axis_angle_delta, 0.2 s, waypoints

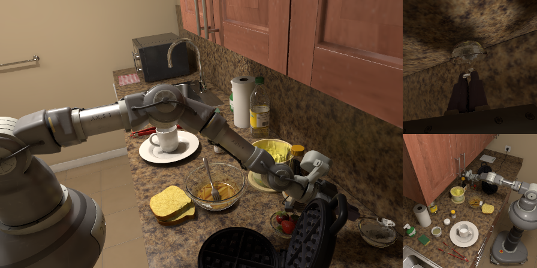R 798 -238 90, 75 -43 -50, 50 87 0, 7. Camera 308 -637 667, 23 84 -49, 94 -31 -10

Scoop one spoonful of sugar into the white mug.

position: -0.8 0.4 2.2; rotation: -0.50 -0.86 0.00 8.4; gripper: 0.0
